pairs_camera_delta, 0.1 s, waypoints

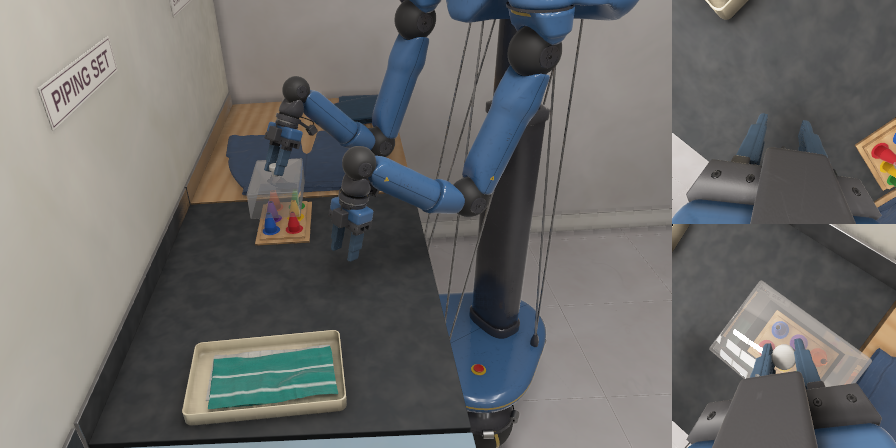R -171 -152 1588, -29 94 18, -72 -33 61, 30. L 21 61 1359, -13 88 47, -68 -42 59, 46. Base. Camera 1692, -6 -85 -53

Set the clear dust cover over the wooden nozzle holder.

R: position x=+5 y=-6 z=+10 rotation rx=+0.0 ry=-0.3 rz=-0.6 grip=-10 | L: position x=+0 y=+0 z=+0 rotation rx=-0.3 ry=+0.0 rz=-0.1 | base forward=+0 left=+0 turn_left=+0.0
